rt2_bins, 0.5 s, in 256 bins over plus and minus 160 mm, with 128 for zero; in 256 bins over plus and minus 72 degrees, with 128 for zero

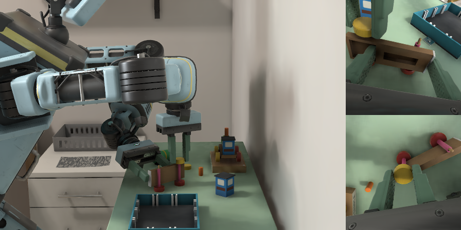R 463 -143 76, 0 -1 -100, -95 -31 0, 27. L 405 -156 40, 53 -77 -35, -82 -57 0, 78. Base. Camera 307 -1585 509, 10 97 -21, 99 -10 -2

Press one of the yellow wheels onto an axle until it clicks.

0 128 128 113 128 128 128 216 128 128 128 128 128 128 81 128 128 128
